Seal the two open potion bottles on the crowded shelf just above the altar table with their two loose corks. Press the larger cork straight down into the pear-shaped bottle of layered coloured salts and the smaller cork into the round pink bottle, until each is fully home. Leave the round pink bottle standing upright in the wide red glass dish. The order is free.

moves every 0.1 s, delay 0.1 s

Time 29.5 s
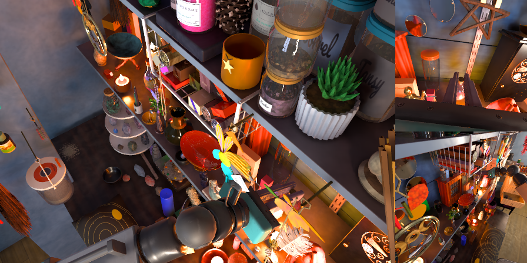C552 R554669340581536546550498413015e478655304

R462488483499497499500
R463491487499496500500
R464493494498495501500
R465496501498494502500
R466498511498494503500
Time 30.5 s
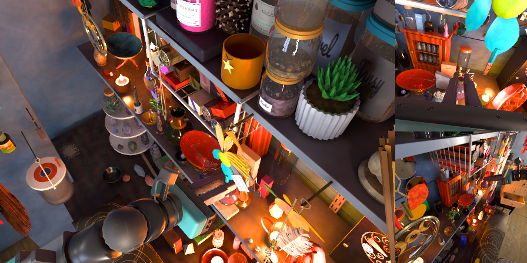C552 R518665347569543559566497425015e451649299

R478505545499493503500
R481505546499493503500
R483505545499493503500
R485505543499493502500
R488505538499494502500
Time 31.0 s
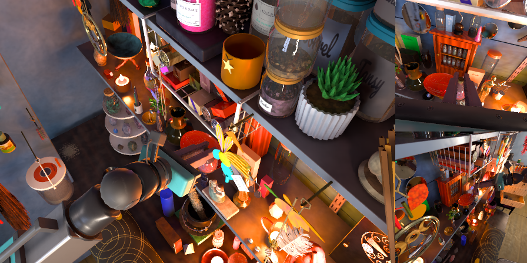C552 R508667370559548566575499434015e448648314

R491504533499495501500
R494503525499497501500
R495501517500498501500
R497500509
R499500503500499500500
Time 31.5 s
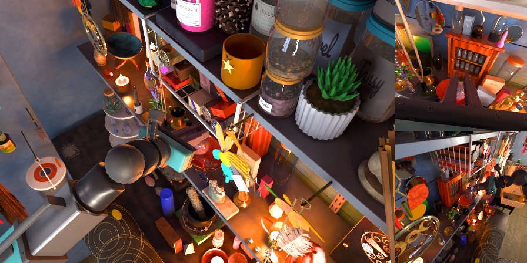C552 R504669384553550568579500439015e448648326

hold
hold
hold
R501507502
R502515503
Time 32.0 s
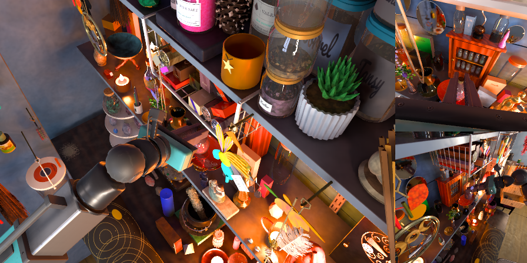C552 R504669385553550569579500439015e448648326

R503517504
R502513503
R501506502
hold
hold
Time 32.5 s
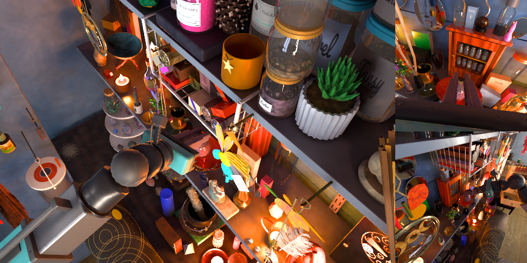C552 R505675386553550569579500439015e449653327

R501501500500500500515
hold
hold
hold
R496496495
R490490487
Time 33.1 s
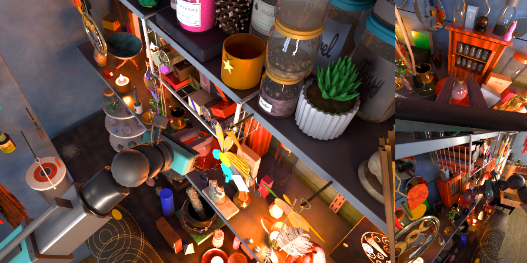C552 R505676386553550569579500439030e449654327

R484483479
R480479474
R480481475
R484485480
R490490488
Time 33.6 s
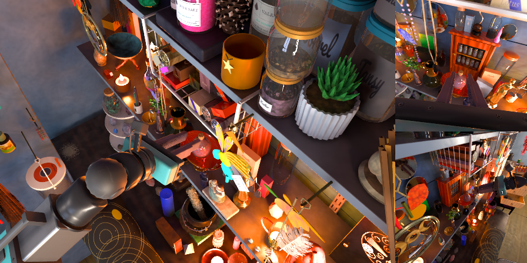C552 R496667374553549569579500439030e442647318

R496495495
hold
hold
hold
hold
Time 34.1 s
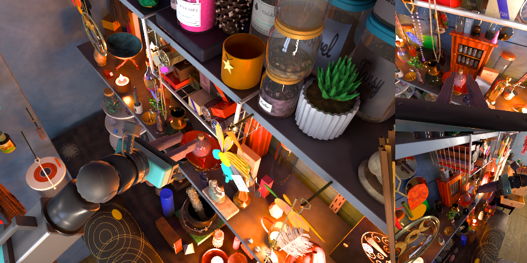C552 R494665372553550569579500439030e439645315

hold
hold
hold
hold
hold
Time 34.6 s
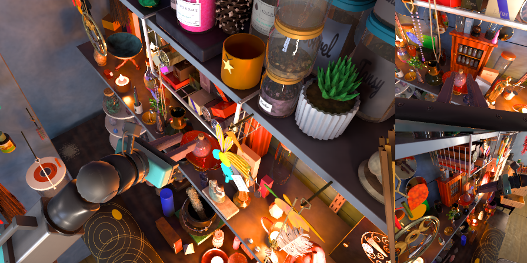C552 R494665372553550569579500439030e439645315

done
